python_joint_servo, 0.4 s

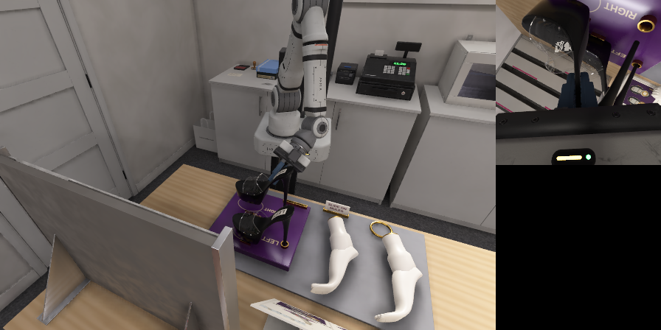R joints -25 19 140 -105 47 116, 514 34 167, 67 -47 -57, 14 84 -53, 6. Torso joints 594. Base. Camera 1154 132 702, -77 -22 -59, -26 96 -2
arm.servo_j([-0.430, 0.339, 2.446, -1.833, 0.824, 2.024])
arm.gripper.move(0.006)
torso.move(0.594)
base.move(0.000, 0.000, 0.000)

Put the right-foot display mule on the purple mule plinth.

arm.servo_j([-0.442, 0.385, 2.451, -1.870, 0.858, 2.087])
arm.gripper.move(0.000)
